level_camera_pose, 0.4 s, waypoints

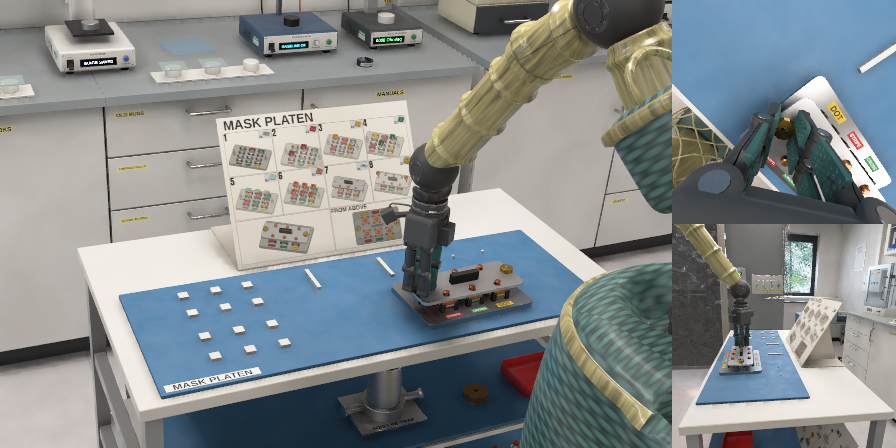R 205 895 1516, -1 100 0, 49 0 87, 20. Camera 963, 3 46 89, 100 -6 0
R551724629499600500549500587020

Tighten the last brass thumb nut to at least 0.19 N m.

R551724629499600500548500588030
